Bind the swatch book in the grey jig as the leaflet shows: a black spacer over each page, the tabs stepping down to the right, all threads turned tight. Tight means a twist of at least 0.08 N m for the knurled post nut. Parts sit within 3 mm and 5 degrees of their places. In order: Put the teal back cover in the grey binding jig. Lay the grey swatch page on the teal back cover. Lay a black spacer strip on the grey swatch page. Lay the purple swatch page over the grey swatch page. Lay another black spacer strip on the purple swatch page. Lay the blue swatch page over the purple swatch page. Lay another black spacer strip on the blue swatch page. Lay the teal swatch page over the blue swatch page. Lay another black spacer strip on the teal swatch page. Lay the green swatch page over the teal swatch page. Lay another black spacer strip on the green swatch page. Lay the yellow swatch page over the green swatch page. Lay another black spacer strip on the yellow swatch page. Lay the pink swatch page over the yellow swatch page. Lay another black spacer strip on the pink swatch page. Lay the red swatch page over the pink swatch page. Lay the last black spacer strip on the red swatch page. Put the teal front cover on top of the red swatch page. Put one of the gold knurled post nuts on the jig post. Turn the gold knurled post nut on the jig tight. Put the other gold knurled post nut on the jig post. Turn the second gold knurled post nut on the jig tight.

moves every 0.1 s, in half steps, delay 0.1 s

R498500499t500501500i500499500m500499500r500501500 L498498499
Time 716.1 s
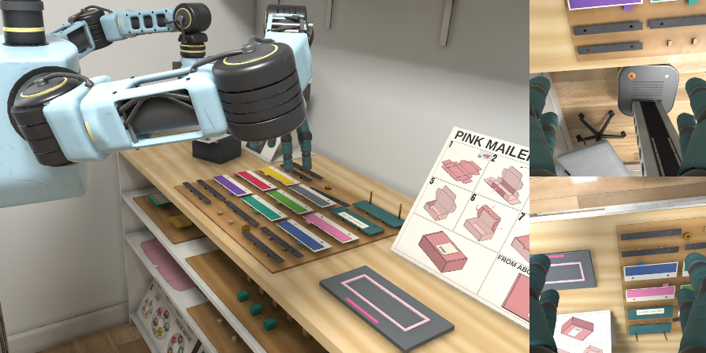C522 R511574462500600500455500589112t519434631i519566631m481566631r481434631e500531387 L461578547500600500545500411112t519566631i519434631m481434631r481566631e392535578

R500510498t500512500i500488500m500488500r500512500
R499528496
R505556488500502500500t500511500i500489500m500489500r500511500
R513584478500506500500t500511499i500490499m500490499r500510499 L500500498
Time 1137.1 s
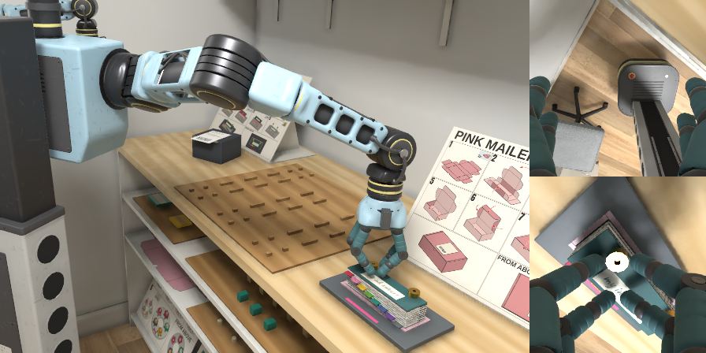C522 R556620444499600492600500491023t518480631i519519631m481511628r481489628e487535437 L378578616500600500592500460112t519566631i519434631m481434631r481566631e305537596

R513496503502400500500m500508502r500492502
R514498505502386500500i500501500m500506502r500494502
R512500507500380500500m500504501r500496501
R510502508500384500500
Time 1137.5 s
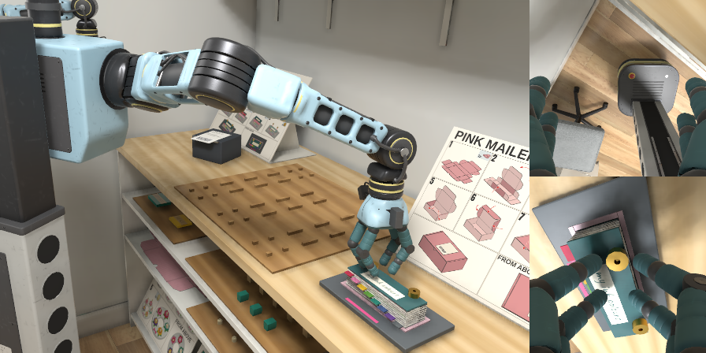C522 R557620444502600492597500526025t518479631i519521631m481518630r481482630e487536436 L378578616500600500592500460112t519566631i519434631m481434631r481566631e305537596

R508502506500414498500
hold
R500500502500478500500
R498498500500492500500
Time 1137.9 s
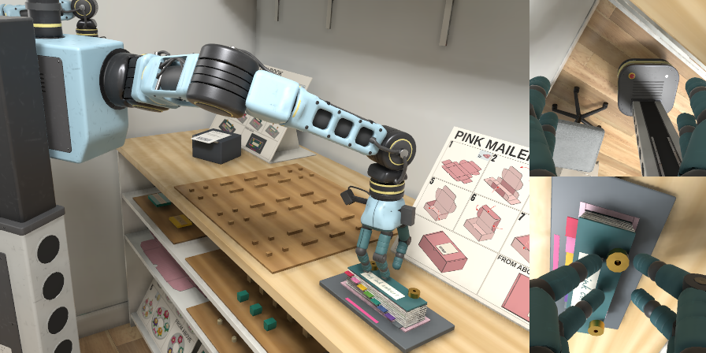C522 R560620445506600495566500575026t518479631i519521631m481521631r481479631e486538435 L378578616500600500592500460112t519566631i519434631m481434631r481566631e305537596

hold
hold
R498500499t500504500i500495500m500496500r500504500
hold
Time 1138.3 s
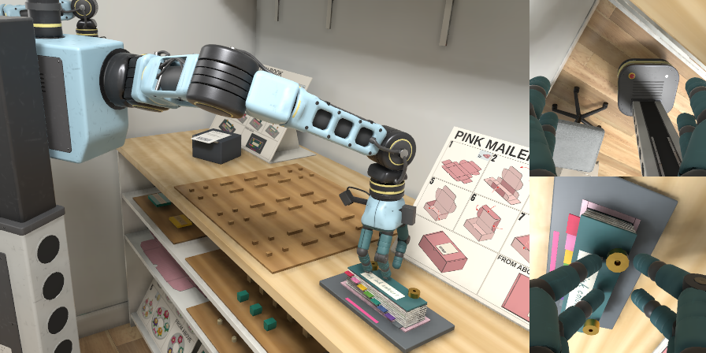C522 R560620446506600495563500577026t518479631i519521631m481521631r481479631e486538435 L378578616500600500592500460112t519566631i519434631m481434631r481566631e305537596

Rt500504500i500495500
Rt500504500i500495500m500496500r500504500
Rt500504501i500499500m500496501r500504501
R498500499500504500500t500502499i500496498m500498499r500502499
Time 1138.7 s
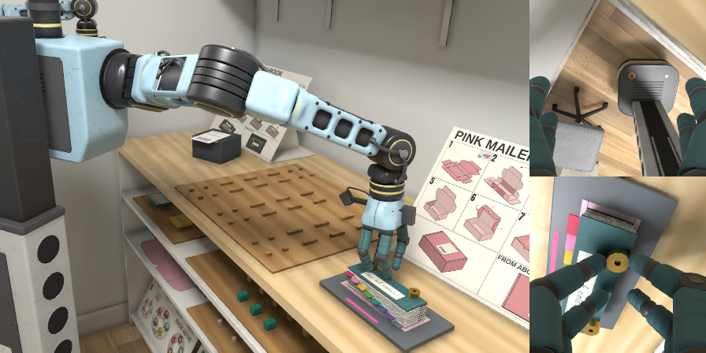C522 R560621446506600495563500577017t518484631i519517632m481516631r481484631e486538435 L378578616500600500592500460112t519566631i519434631m481434631r481566631e305537596

R497500497500526500500t500505498i500489496m500492497r500508497
R494500493500550500500t500509496i500482493m500487494r500513494
R490500492500570500500t500510495i500482492m500487494r500513494
R487498491500576500500t500512495i500481492m500489495r500511495
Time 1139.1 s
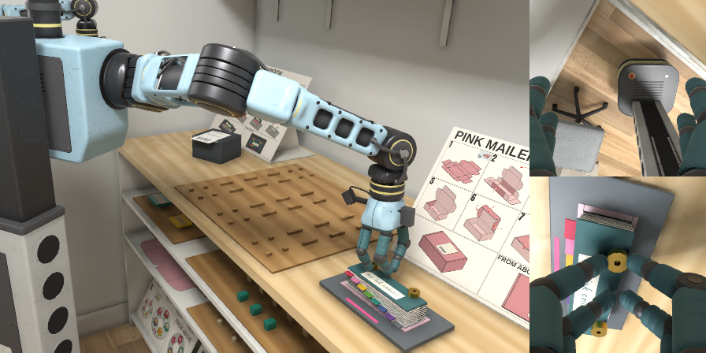C522 R559621445505600494574500567014t518485631i519515631m481507627r481493627e486538435 L378578616500600500592500460112t519566631i519434631m481434631r481566631e305537596

R490498494500558498500t501510497i500484494m500495498r500505498
Rt501506499i500490497m500500501r500500501
R495498497t501505499i500491497m500501501r500499501
R498498499500506500500t501507498i500488496m500499500r500501500
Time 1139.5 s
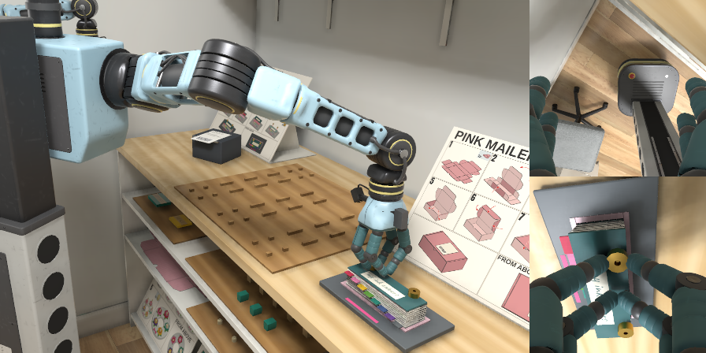C522 R558621444504600493590500543014t518485631i519515631m481507628r481493628e487536436 L378578616500600500592500460112t519566631i519434631m481434631r481566631e305537596

Rt501508497i500486495m500497499r500504499
Rt501509497i500485494m500495498r500505498
Rt501507497i500488495m500496498r500504498
R498498499t500502500i500496499m500499500r500501500
R498496499t500499500i500501500m500502500r500498500
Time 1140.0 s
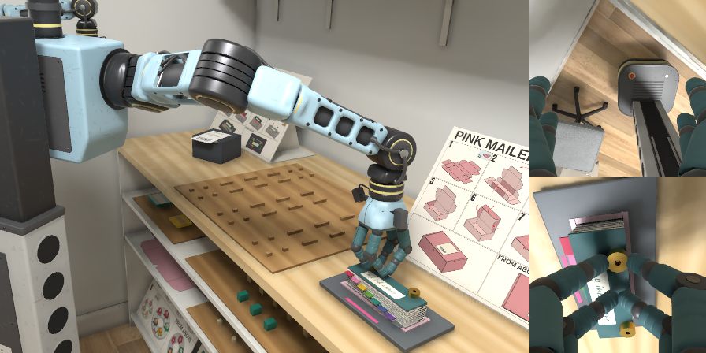C522 R558621444503600492591500542014t518485631i519515631m481507628r481494628e487536436 L378578616500600500592500460112t519566631i519434631m481434631r481566631e305537596

R498494499t500497500i500504500m500504500r500496500
R498492499t500495500i500505500m500506500r500494500
R498480499t500482499i500517499m500520502r500480502
R496464499t500485500i500515500m500521503r500479503
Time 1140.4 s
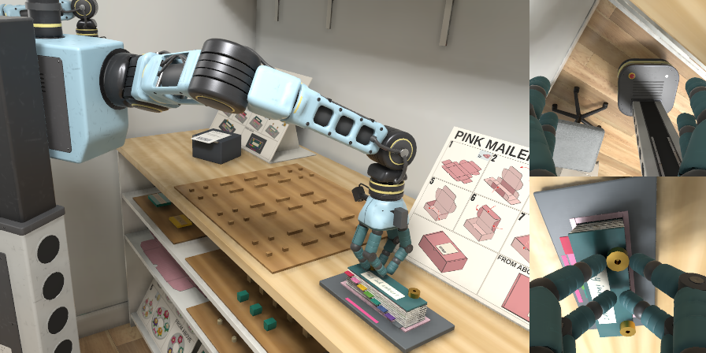C522 R558620444503600492591500542020t518482631i519518631m481510628r481490628e487536436 L378578616500600500592500460112t519566631i519434631m481434631r481566631e305537596

R494440500m500518502r500482502
R488416503r500489501
R479396507m500505500
R466386513
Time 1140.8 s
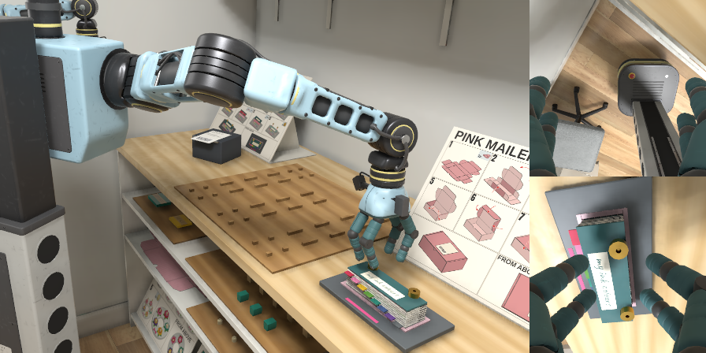C522 R558613444503600492591500541049t518467631i519532631m481530631r481470631e484533435 L378578616500600500592500460112t519566631i519434631m481434631r481566631e305537596

R455390516t501500500
R449402517
R453424516
R460444514
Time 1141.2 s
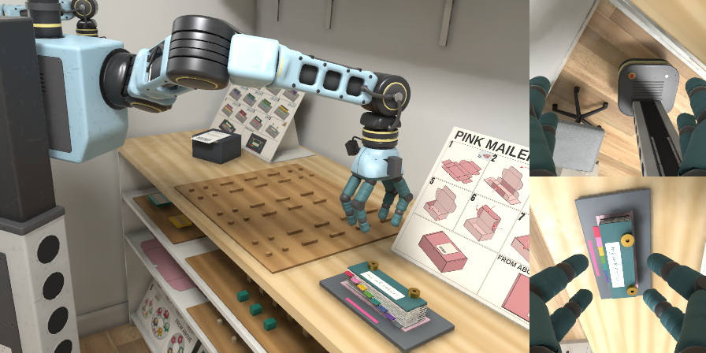C522 R552596447504600492591500541049t519467631i519533631m481532631r481468631e477527433 L378578616500600500592500460112t519566631i519434631m481434631r481566631e305537596

R473466509
hold
hold
hold
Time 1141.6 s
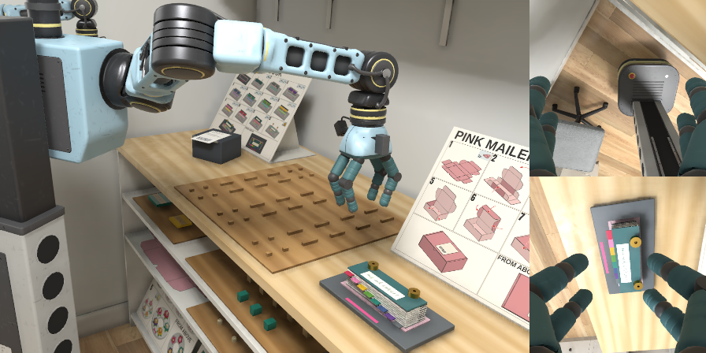C522 R548589448504600492591500541049t519467631i519533631m481532631r481468631e473524432 L378578616500600500592500460112t519566631i519434631m481434631r481566631e305537596

hold
hold
hold
hold
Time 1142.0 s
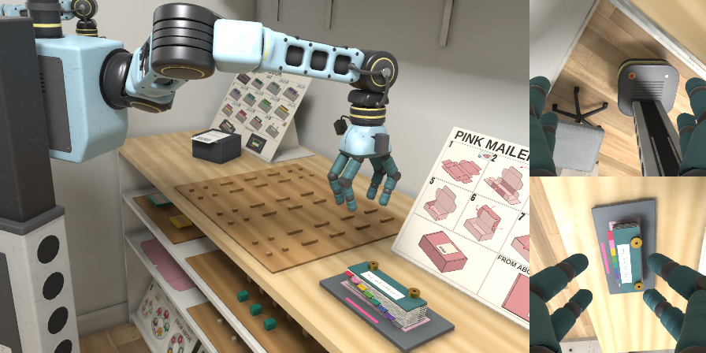C522 R547589449503600492591500541049t519467631i519533631m481532631r481468631e472524432 L378578616500600500592500460112t519566631i519434631m481434631r481566631e305537596

hold
hold
hold
hold
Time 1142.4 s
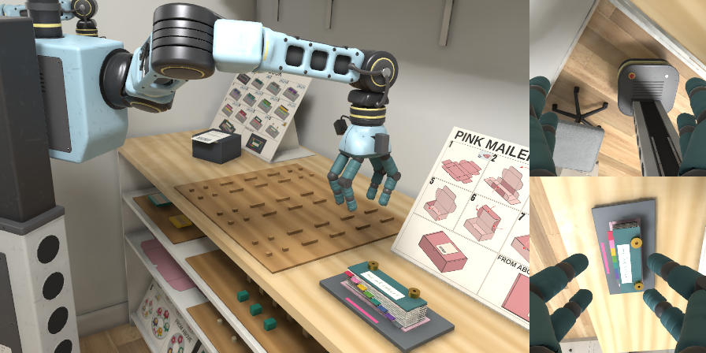C522 R547589449503600492591500541049t519467631i519533631m481532631r481468631e473524432 L378578616500600500592500460112t519566631i519434631m481434631r481566631e305537596

done
